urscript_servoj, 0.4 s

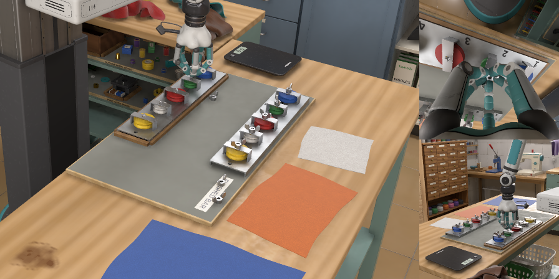R joints -21 27 136 1 17 -42, 388 131 81, 0 0 -100, 46 89 0, 14, tips 0 -13 143, 12 -6 142, 10 12 144, -10 12 144, -12 -6 143. Torso joints 806. Camera 1429 -1388 997, -45 72 -53, 82 57 7
servoj([-0.3728, 0.4779, 2.3671, 0.0222, 0.2982, -0.7367])
rq_move(232)
set_thumb([0.000, -0.013, 0.143])
set_index([0.012, -0.006, 0.142])
set_middle([0.010, 0.012, 0.144])
set_ring([-0.010, 0.012, 0.144])
set_little([-0.012, -0.006, 0.143])
set_torso([0.806])

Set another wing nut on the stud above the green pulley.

servoj([-0.3698, 0.4895, 2.3690, 0.0247, 0.2848, -0.7418])
rq_move(255)
set_thumb([0.000, -0.012, 0.142])
set_index([0.006, -0.002, 0.138])
set_middle([0.005, 0.006, 0.139])
set_ring([-0.003, 0.006, 0.139])
set_little([-0.006, -0.002, 0.139])
